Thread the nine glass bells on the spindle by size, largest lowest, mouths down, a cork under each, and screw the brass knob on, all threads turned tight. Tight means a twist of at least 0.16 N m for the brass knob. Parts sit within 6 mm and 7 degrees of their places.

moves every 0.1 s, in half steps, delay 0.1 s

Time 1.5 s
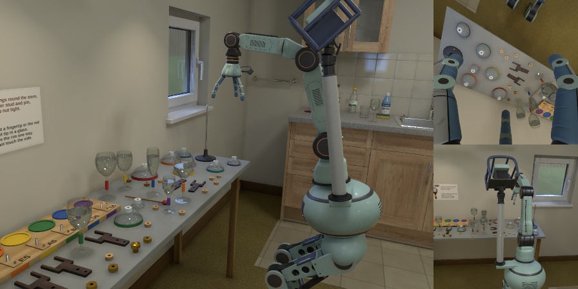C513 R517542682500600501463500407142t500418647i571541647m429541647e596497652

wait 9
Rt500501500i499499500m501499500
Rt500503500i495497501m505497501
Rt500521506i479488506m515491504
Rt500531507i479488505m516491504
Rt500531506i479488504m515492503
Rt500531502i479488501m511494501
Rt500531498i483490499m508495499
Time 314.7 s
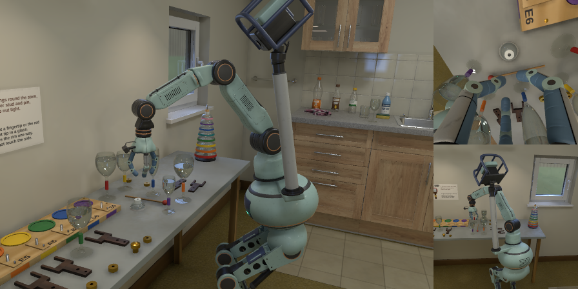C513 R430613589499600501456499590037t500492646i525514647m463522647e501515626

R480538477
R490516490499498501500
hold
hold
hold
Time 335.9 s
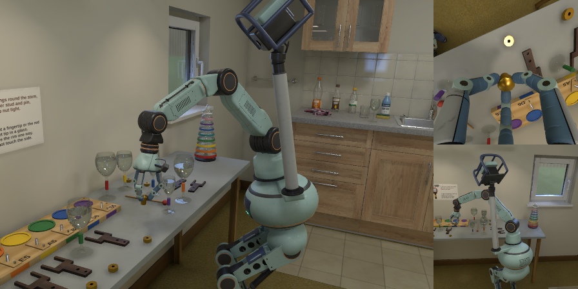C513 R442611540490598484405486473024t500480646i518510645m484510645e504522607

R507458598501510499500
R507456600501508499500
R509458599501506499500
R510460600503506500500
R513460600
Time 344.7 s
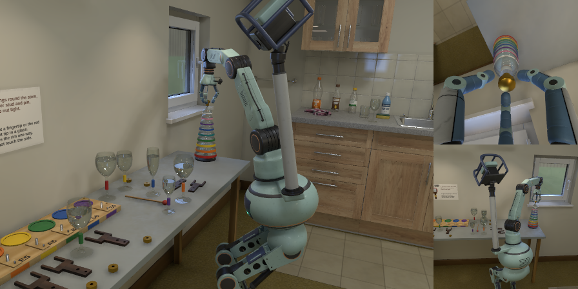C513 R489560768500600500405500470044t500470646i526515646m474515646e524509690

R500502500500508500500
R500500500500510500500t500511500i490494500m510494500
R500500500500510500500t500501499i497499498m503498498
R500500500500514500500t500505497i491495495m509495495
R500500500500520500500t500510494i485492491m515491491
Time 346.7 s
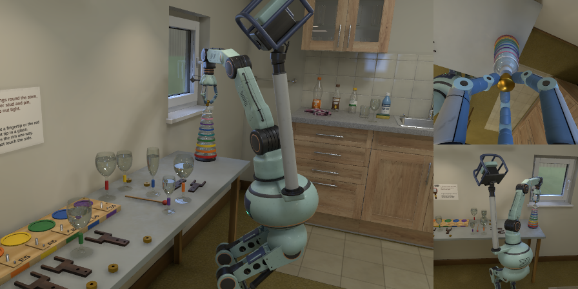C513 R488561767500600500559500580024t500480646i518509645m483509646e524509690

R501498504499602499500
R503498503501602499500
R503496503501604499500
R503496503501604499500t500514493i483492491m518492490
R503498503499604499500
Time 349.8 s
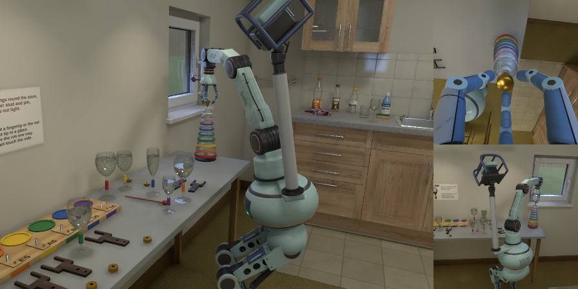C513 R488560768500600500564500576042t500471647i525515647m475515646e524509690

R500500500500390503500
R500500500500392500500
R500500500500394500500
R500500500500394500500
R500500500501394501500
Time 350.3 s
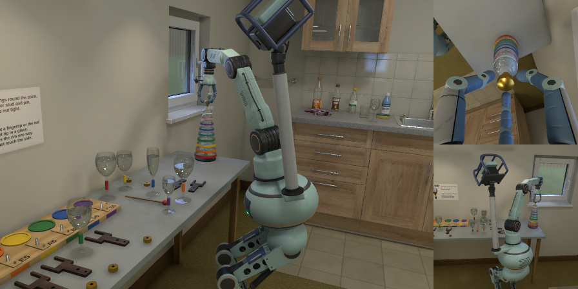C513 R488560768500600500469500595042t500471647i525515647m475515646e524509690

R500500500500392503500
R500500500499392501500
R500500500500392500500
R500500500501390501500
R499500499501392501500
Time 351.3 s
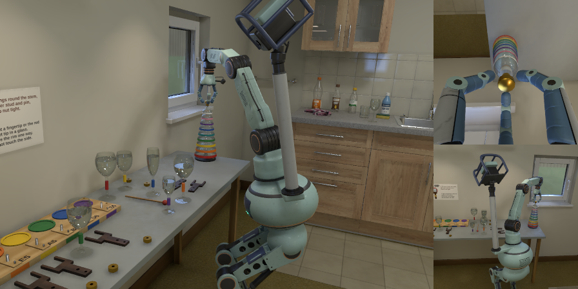C513 R488560768500600500427500431042t500471647i525515647m475515646e524509690

R500500500500392500500
R500500500500394503500
R500500500500420503500
R500500500500464500500
hold
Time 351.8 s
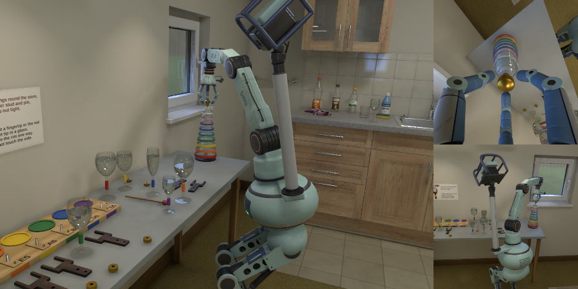C513 R488560768499600499512499401042t500471647i525515647m475515646e525509690

hold
R500500500500504500500t500507500i494496500m505497500
R500500500500508500500t500512500i490494500m509494500
R500500500500512500500t500512500i489494500m509494500
R500500500500512500500t500505500i495497500m506496500
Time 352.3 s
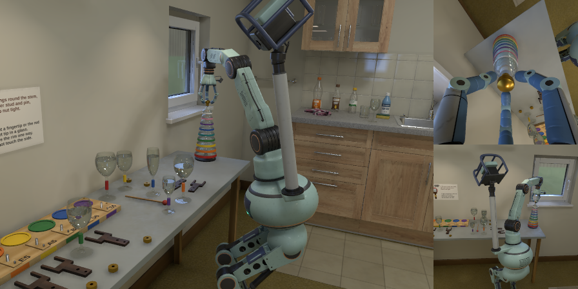C513 R488560768500600499513499401032t500477647i521512647m479513646e524509690

R500500500500514500500t500503498i496498498m503498498
R500502500500522500500t500510495i488493493m511493494
R500502500500556500500t500516492i481489488m518489489
R500500500500590500500t500517492i479488488m519488489
R500498500499604499500i479489488
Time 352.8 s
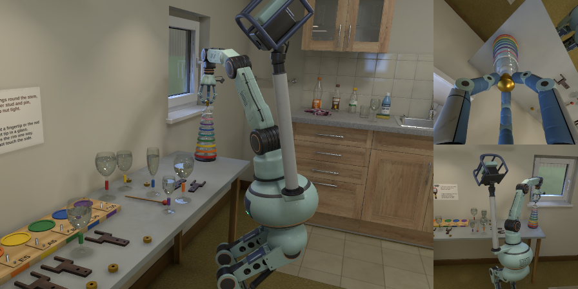C513 R488560768500600499487499401024t500481647i518510647m482511646e524509690

R500498500500606497500
R500498500500606497500
R500498500500608500500
R500498500500608500500
R500498500499608499500
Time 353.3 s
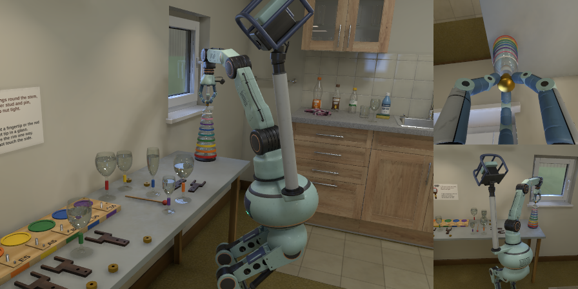C513 R489561768500600500410500456023t500481646i518510647m483511646e524509690

R499498501499608499500
R499498501500608500500
R499498501501608499500
R500498503499608499500
R500498503499608499500m517488490
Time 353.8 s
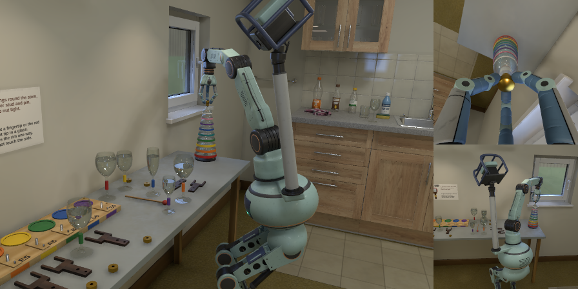C513 R488561767500600500415500552023t500481647i518509647m483511646e524509690

R500498503500608500500
R501498501501608499500
R501498501501606499500
R500498503499608499500
R501498501500608500500
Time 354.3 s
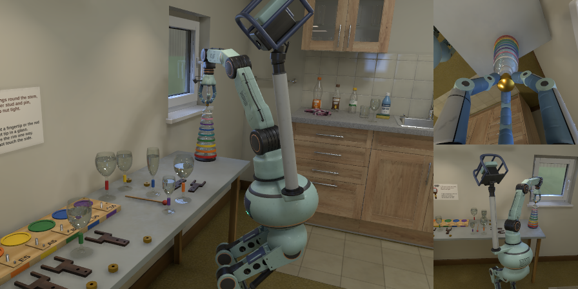C513 R488561767500600500497500600023t500481647i518509647m483510646e524509690

R501498501501608499500
R501498501500608497500i479491488m517488490
R501498501499608499500
R501498501500608500500
R501498501501608499500
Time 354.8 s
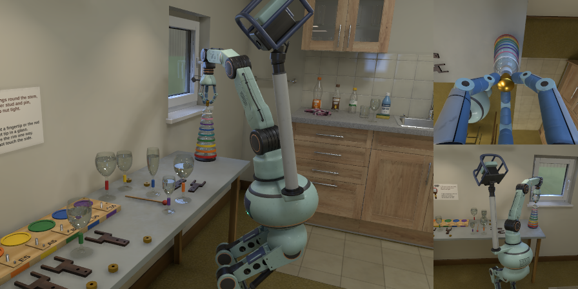C513 R488561768500600499583500556023t500481647i517509646m482510646e524510690

R503498500500608497500
R503498500499610499500
R503498500500608500500
R503498500501608499500
R500496500500600497500
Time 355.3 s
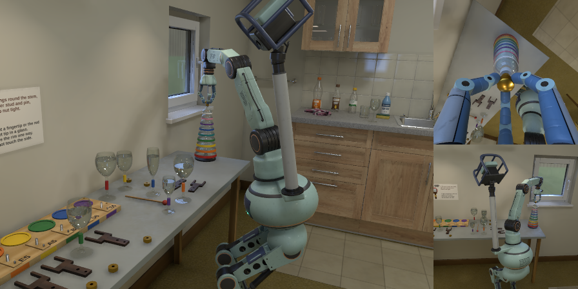C513 R488561768500600499592500460023t500481647i517510646m482510646e524509690

R500496500499562499500
R501498499500524500500
hold
hold
R500496500500496500500t500513494i485492492m514491492
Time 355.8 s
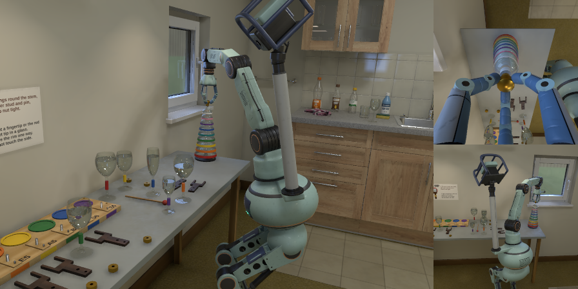C513 R488561768500600500563500422023t500481647i517510646m482510646e524509690

R500498500500490500500t500504498i495497498m505497498
R500498500500484500500t500499500i501500500m499500500
R500500500500476500500t500497500i503501500m498501500
R500500500500444500500t500495500i504502500m496503500
R500500500500410500500t500490500i508504500m493505500
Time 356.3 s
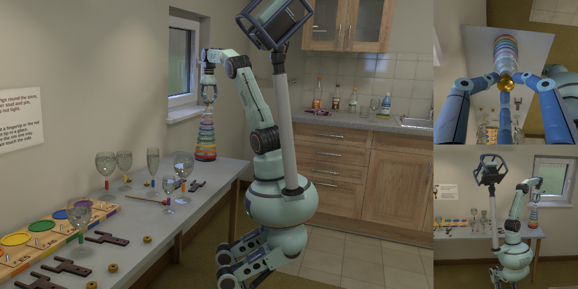C513 R488561768500600500571500430028t500479647i518511647m479510647e524509690

R500500500500394500500t500493500m495504500
R500500500500394503500i504502500m498502500
R500500500500394503500
R500500500500392500500
R499500499500392500500
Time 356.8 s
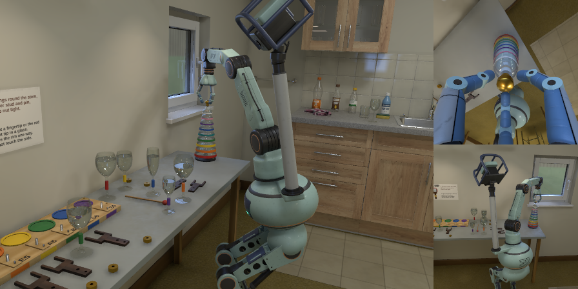C513 R488560768500600500599500515043t500471647i525515647m474514647e524509690

R500500500499392501500
R500500500500392503500
R500500500501390501500
R500500500501392501500
R500500500500394500500
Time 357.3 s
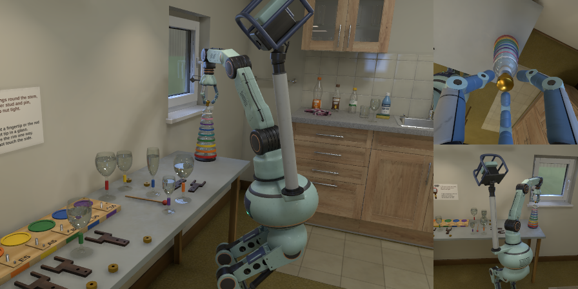C513 R488561768500600500540500592042t500471647i525515647m475514647e524509690

R500500500500392500500
R500500500499392501500
R500500500499392501500
R500502500501392501500
R500500500501392501500
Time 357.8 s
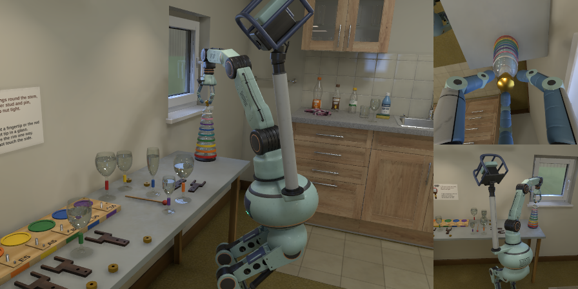C513 R488561768500600499444501583042t500471647i525515647m475514647e524510690

R500500500500390500500
R500500500500392500500
R500500500500392500500
R500500500499394501500
R500500500499392501500
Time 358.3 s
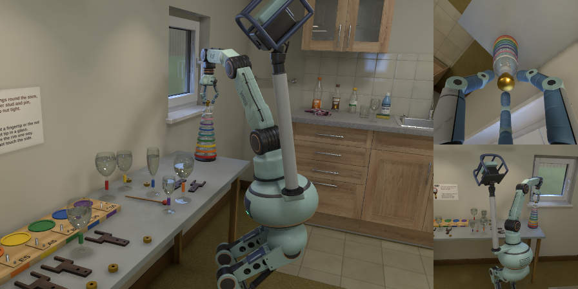C513 R488561768500600500400500497042t500471647i525515647m475514647e524509690

R500500500501392501500
R500500500501394501500
R500500500501394501500
R500500500501392501500
R500500500500390500500
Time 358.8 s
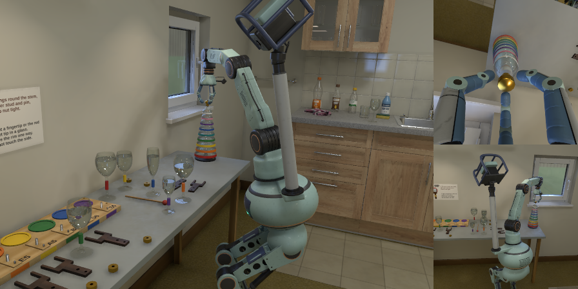C513 R488561768500600500448500414042t500471647i525515647m475514647e524509690

R500500500500400500500
R500500500499438501500
R500500500500478500500
R500500500500496500500
hold
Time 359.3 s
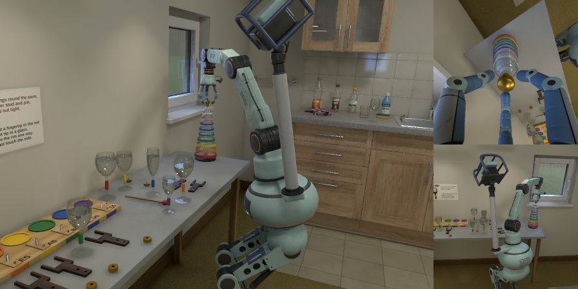C513 R488561768500600499515499401042t500471647i525515647m475514647e524510690

Rt500507500i495497500m505497500
R500500500500504500500t500513500i490493500m510494500
R500500500500508500500t500513500i489493500m510494500
R500500500500512500500t500503499i496498499m504498499
R500500500500512500500t500507496i491495495m509495495
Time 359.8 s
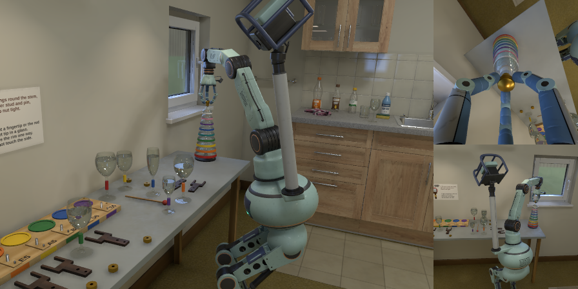C513 R488560768500600499511499401026t500480648i519510648m481511648e524510690

R500502500500514500500t500513493i483491490m517490490
R500500500500524500500t500516492i479489488m520488488
R500498500500556500500m519488489
R500498500500588500500
R500498500500604497500
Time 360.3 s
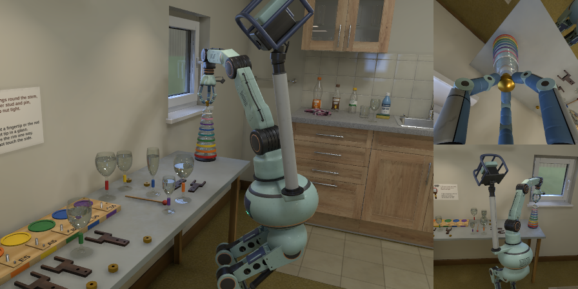C513 R488561768500600499478499403024t500481646i518510646m483511646e524509690

R500498500500606497500
R500498500500608500500
R500498500500608500500
R500498500499608499500
R500498500499606499500
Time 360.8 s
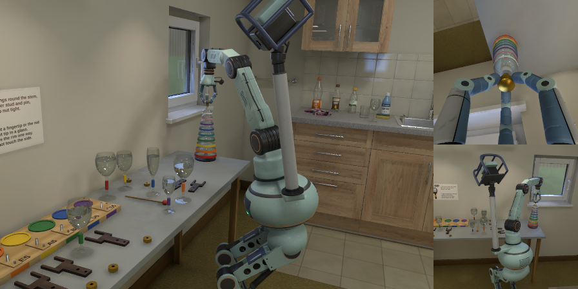C513 R488561768500600499406500466024t500481646i518509646m483510646e524509690

R499498501501608499500
R499498501501608499500i479491489m517488490
R499498501499606499500
R499498501499608499500
R499498501500608500500
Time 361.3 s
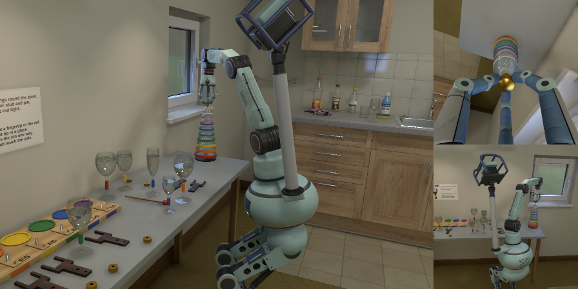C513 R488561768500600499420501560024t500481646i518509646m483510646e524509690

R500498500500608500500
R501498501500606500500
R500498503500608497500
R501498501500608497500
R501498501500606500500
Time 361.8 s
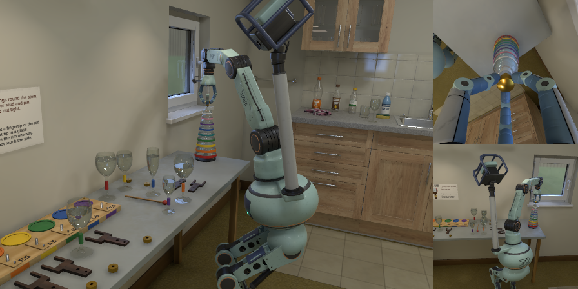C513 R488561768500600499508501600024t500480646i518509646m482509646e524509690

R501498501500606500500
R501498501499608499500
R501498501500608497500
R501498501501608499500
R500496500500608500500
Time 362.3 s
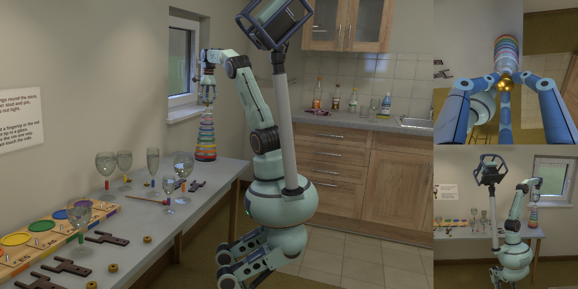C513 R488561768500600499588500547024t500480646i517509646m482509646e524510690

R501496501500608500500
R501498501499608499500
R500498500500608497500
R500496500500608497500
R500496500500598500500
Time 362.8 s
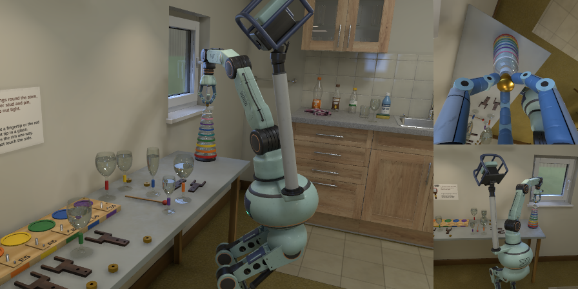C513 R488561768500600499587499451024t500481646i517510646m482509646e524510690

R500496500500562500500
R500496500500524500500i481490489m519488489
hold
hold
R500496500500494500500t500511495i486492492m515491492
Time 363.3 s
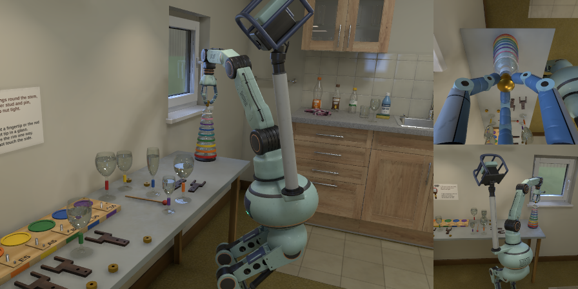C513 R488561768500600499563499422024t500481646i517510646m482509646e524510690

R500498500500490500500t500504499i495497498m505497498
R500498500500486500500t500499500i501500500m499501500
R499498499500476500500t500497500i503501500m498502500
R499500499500442500500t500495500i504502500m496503500
R500500500501410501500t500491500i508504500m494505500
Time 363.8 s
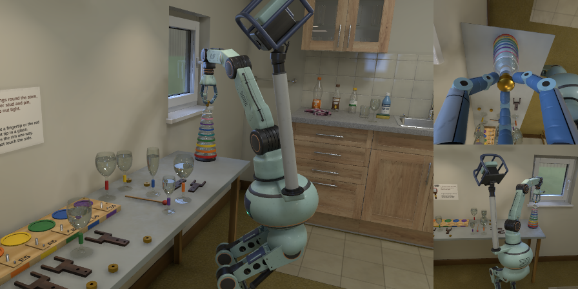C513 R488561768500600499575499434029t500478646i519511647m479511647e524510690

R500502500501396501500t500493500i506503500m496503500
R500500500500392500500t500496500
R500500500499392501500
R500500500499392501500
R501500499501390501500
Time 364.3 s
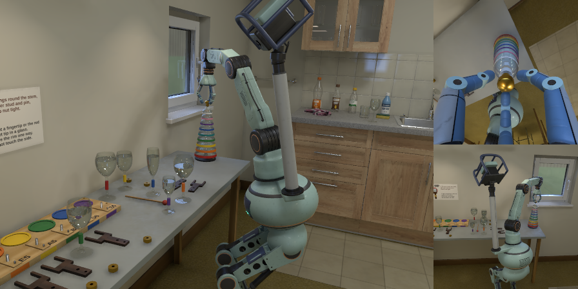C513 R488561768500600499597500525042t500471647i525515647m475514647e524510690

R500500500501392501500
R500500500499392501500
R501502501499394501500
R500500500501392501500
R500500500501392501500
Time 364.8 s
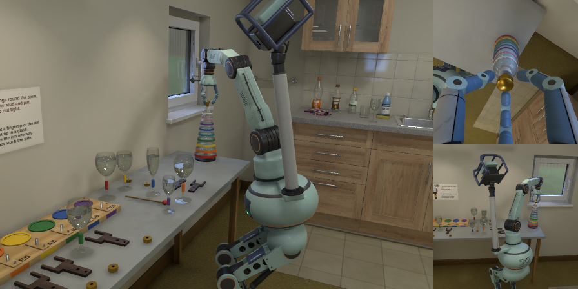C513 R488561768500600499531501595042t500471647i525515647m475514647e524510690

R500500500500392500500
R500500500500392500500
R500500500499392501500
R500500500499392501500
R500500500500392500500
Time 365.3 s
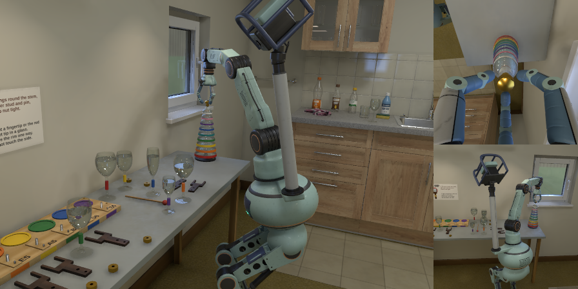C513 R488561768500600499436501577042t500471647i525515647m475514647e524509690

R500500500501392501500
R500500500501392501500
R500500500500392500500
R500500500500394500500
R500500500499392501500
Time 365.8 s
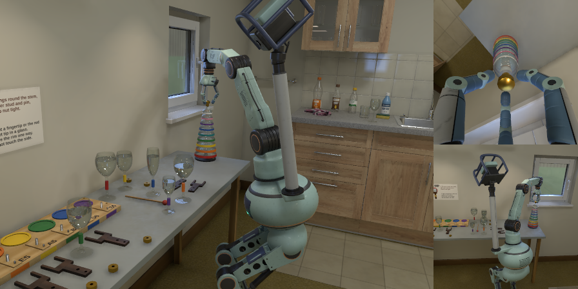C513 R488561768500600500401500487042t500471647i525515647m475514647e524509690

R500500500499392501500
R500500500501392501500
R500500500501390501500
R499500499501392501500
R500500500500392500500
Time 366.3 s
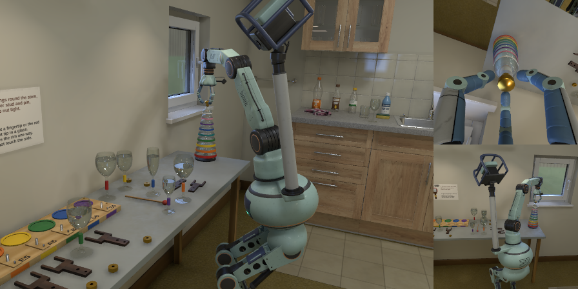C513 R488561768500600500458500409042t500471647i525515647m475514647e524509690

R500500500500400500500
R500500500499436501500
hold
R500500500500496500500
R500500500
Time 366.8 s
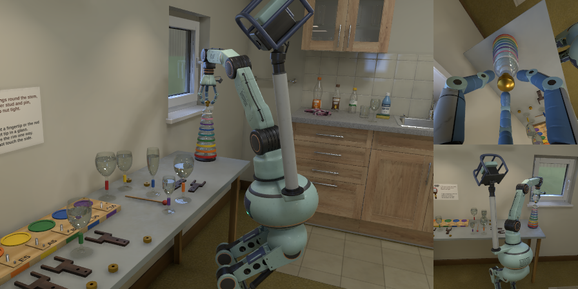C513 R488561768500600499515499401042t500471647i525515647m475514647e524510690

hold
R500500500500502500500t500506500i495497500m505497500
R500500500500506500500t500512500i490494500m511494500
R500500500500508500500t500512500i490494500
R500500500500510500500t500502499i497498499m504498499
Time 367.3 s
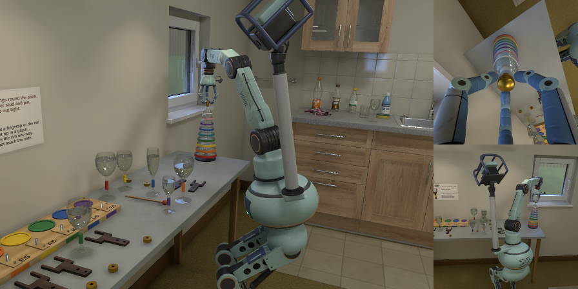C513 R488561768500600499513499401028t500479647i520511647m481511647e524510690

R500500500500512500500t500506496i491495495m509495495
R500500500500514500500t500512493i484491490m516490490
R500500500500522500500t500516493i480490489m520488488
R500498500500556500500t500512495i483492492m516490491
R500498500501588499500t500509496i486494494m512492493
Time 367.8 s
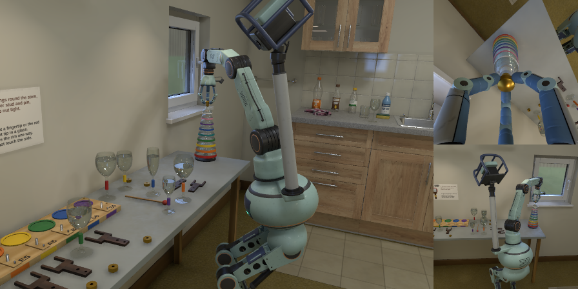C513 R488561768500600499495499400024t500481645i518509646m483510646e524509690

R500498500500604497500m512491493
R500498500499608499500t500510495i484493492m514490492
R500498500500608500500t500512495i482492491m516489491
R500498500501608499500t500514494i480491489m518488489
R500498500500608500500
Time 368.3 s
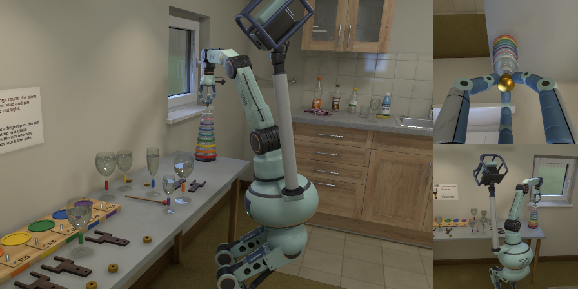C513 R488561768500600500415500447024t500481646i518509646m483510646e524509690

R500498500500608500500
R500498500499608499500m518488489
R499498501499606499500
R499498501500608500500
R500498500501608499500
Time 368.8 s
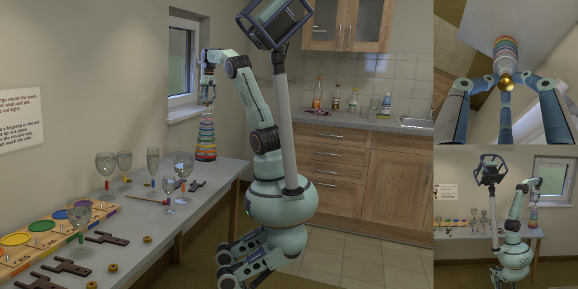C513 R488561768500600499410500543024t500480646i518509646m483510646e524509690

R500498500499608499500
R499498501499608499500
R499498501500606500500
R500498500501608499500
R501498501501608499500
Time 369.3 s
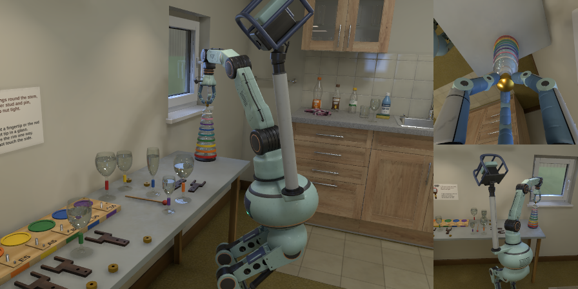C513 R488561768500600499488501599023t500480646i517509646m483509646e524509690

R500498500500608500500
R500498500500608500500t500515493i481493490m518488489
R501498501499606499500
R500498500500608497500
R500498500501608499500
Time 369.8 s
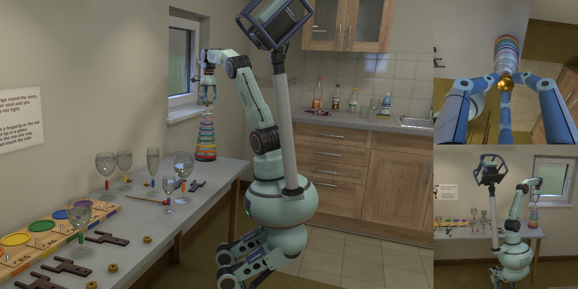C513 R488561768500600499577501563023t500480646i517510646m482509646e524509690

R500498500500608500500
R501496501500606500500
R500496500500606497500
R500498500500608497500
R500498500500608500500i483491490
